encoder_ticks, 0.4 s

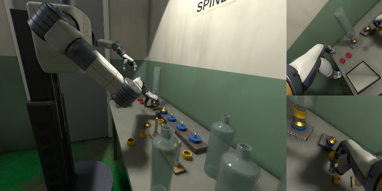R joints 46 4 -82 85 9 -82 81, 507 94 803, 2 0 -100, 100 0 2, 26, tips 16 19 107, 16 75 107, 6 44 63, -10 41 57, -22 41 52. L joints 78 113 -86 137 69 -49 32, 360 420 1032, 0 0 -100, -100 0 0, 70, tips 15 -4 124, 23 -89 125, 7 -90 125, -10 -40 66, -21 -39 59. Torso joints 748. Base. Camera 304 -748 1166, 15 94 -30, 99 -15 4
2571,2098,1116,3016,2146,1119,2964,26,16,19,107,16,75,107,6,44,63,-10,41,57,-22,41,52,2937,3335,1066,3604,2834,1495,2415,70,15,-4,124,23,-89,125,7,-90,125,-10,-40,66,-21,-39,59,748,0,0,2048

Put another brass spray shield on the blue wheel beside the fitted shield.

2641,2172,1177,2948,2242,1226,2862,10,17,34,102,18,62,103,6,44,63,-11,42,56,-22,42,51,2938,3336,1066,3604,2834,1495,2414,71,15,-4,125,23,-89,125,7,-90,126,-10,-40,66,-21,-39,59,748,0,0,2048
